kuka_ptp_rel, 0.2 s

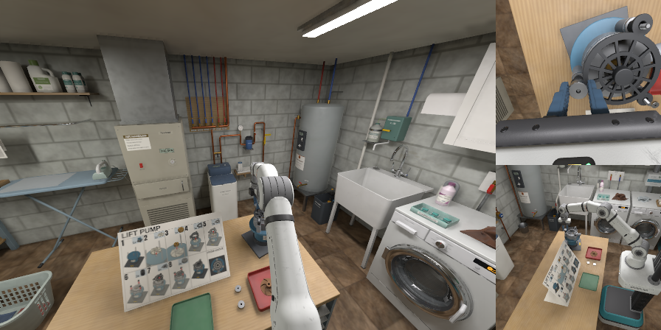R joints 14 49 60 0 71 73, 726 -171 207, 0 0 -100, -100 -4 0, 27. Torso joints 592. Base. Camera 12 121 780, 87 -29 -39, -32 -95 0

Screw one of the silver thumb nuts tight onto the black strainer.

PTP_REL {A1 -0.05, A2 0.16, A3 -0.24, A4 -0.03, A5 0.09, A6 21.83}
GRIP(0.0)
